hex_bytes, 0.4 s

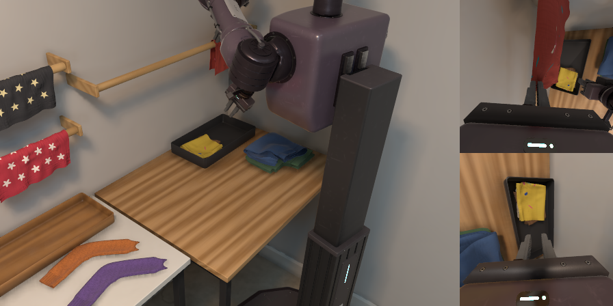R 21 808 1554, -40 85 35, -67 -53 52, 21. L -33 533 1630, -33 84 43, 67 53 -52, 3. Base. Camera 1822, 1 54 84, 100 -3 0

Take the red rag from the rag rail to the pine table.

8077FF7FC800800800CFA65E8077B9800800800FFF800800800
